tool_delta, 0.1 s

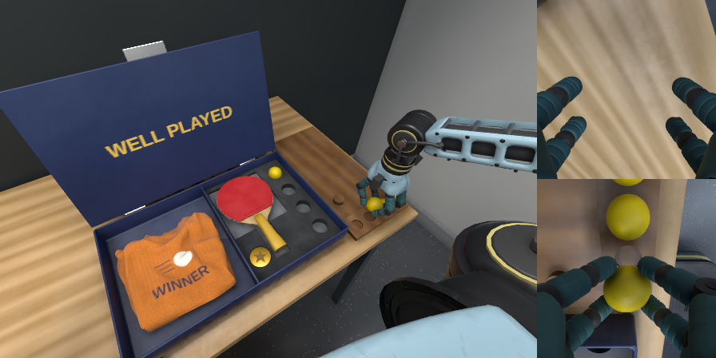R 265 529 383, 0 100 0, 53 0 -85, 15, tips 19 -15 130, 19 17 131, -19 19 131, -19 -18 131. L -424 411 65, 0 100 0, 3 0 -100, 69, tips 19 43 131, 19 -42 131, -19 -43 131, -19 43 131. Base. Head -32 49. Camera 1403, 0 75 66, 100 0 0

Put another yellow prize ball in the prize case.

R486481480500500500496t500501500i500498499m500495499r500504499 L500500500500500500501t500500500i500500500m500500500r500500500 B500500500 E501500
